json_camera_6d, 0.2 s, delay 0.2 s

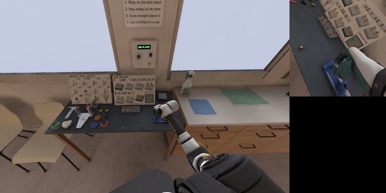R 106 163 824, 0 76 65, -56 -54 63, 19, tips 15 30 124, 24 64 125, 6 64 125, -10 40 66, -21 39 59. Base. Head -26 41. Camera 729, 0 -76 -65
{"arm": {"position": [0.106, 0.163, 0.824], "rotation": [-0.828, 0.363, -0.427, -0.560, -0.542, 0.627], "gripper": 0.019, "thumb": [0.015, 0.030, 0.124], "index": [0.024, 0.064, 0.125], "middle": [0.006, 0.064, 0.125], "ring": [-0.010, 0.040, 0.066], "little": [-0.021, 0.039, 0.059]}, "base": [0.000, 0.000, 0.000], "head": [-0.446, 0.712]}

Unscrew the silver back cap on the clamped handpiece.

{"arm": {"position": [0.105, 0.163, 0.825], "rotation": [-0.963, -0.180, 0.199, 0.269, -0.629, 0.729], "gripper": 0.019, "thumb": [0.015, 0.030, 0.124], "index": [0.024, 0.064, 0.125], "middle": [0.006, 0.064, 0.125], "ring": [-0.010, 0.041, 0.065], "little": [-0.021, 0.039, 0.060]}, "base": [0.000, 0.000, 0.000], "head": [-0.444, 0.711]}
